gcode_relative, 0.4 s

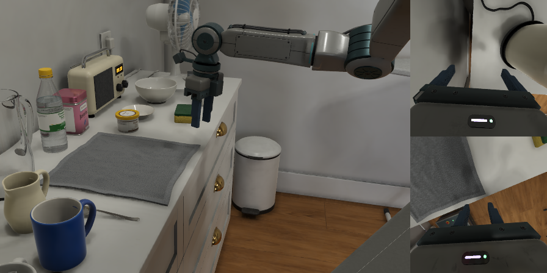R 485 -580 891, 7 0 -100, -33 -94 -2, 42. L 685 463 959, 0 0 -100, 0 -100 0, 110. Camera 274 368 1266, 19 -90 -40, -98 -22 3

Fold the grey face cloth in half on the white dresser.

T1 G91 G1 X10.2 Y-7.8 Z-26.5 A2.3 B1.4 C-13.5 S42.4
T2 G91 G1 X0.3 Y0.0 Z-0.2
